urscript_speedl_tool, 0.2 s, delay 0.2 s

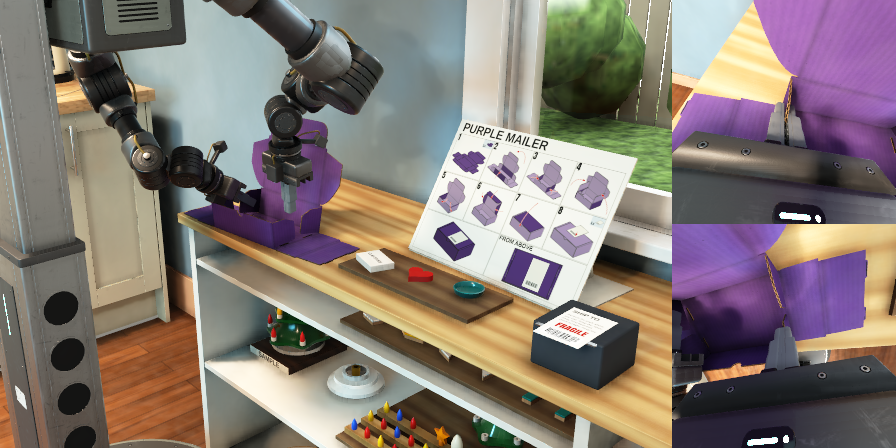R -106 545 1622, 3 99 17, 70 10 -70, 0. L -217 594 1813, 58 58 57, 71 0 -71, 2. Base. Camera 634, 0 34 94, 100 1 0

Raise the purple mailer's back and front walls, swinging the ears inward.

speedl(in_tool([0.048, 0.204, 0.003, 0.60, 0.14, 0.10]), a=5) # right
rq_move(254) # right
speedl(in_tool([0.000, 0.000, 0.000, 0.00, 0.00, 0.00]), a=5) # left
rq_move(255) # left
set_base([0.000, 0.000, 0.00])
